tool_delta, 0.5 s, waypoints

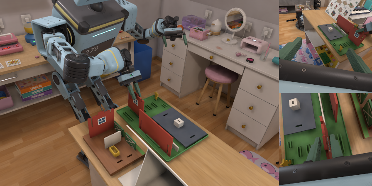R 8 667 932, 37 78 -50, -80 0 -60, 23. L 237 529 1291, 9 31 -94, -99 9 -7, 110. Base. Camera 1551, 2 57 82, 100 -4 0

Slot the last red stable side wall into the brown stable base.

R495500507500500500477 L500500500
